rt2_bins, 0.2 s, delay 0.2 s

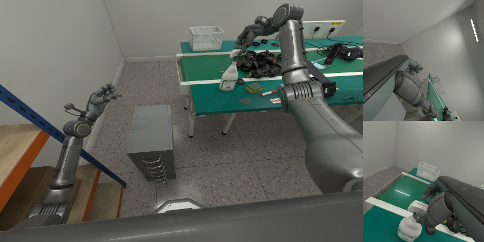R 879 -408 271, 19 27 -94, 98 -4 19, 43, tips 18 25 148, 25 86 149, 5 86 149, -15 87 145, -33 89 130. L 711 290 163, 55 -82 13, -83 -54 13, 114, tips 18 13 147, 25 -124 148, 5 -124 149, -15 -125 145, -33 -123 122. Camera 133 -8 583, 63 -6 -77, -9 -100 0

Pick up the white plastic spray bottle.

0 128 128 128 128 128 128 199 129 132 127 128 126 128 128 127 128 128 128 128 128 128 128 128 128 128 128 128 128 0 128 128 128 128 128 128 128 128 128 128 128 128 128 128 128
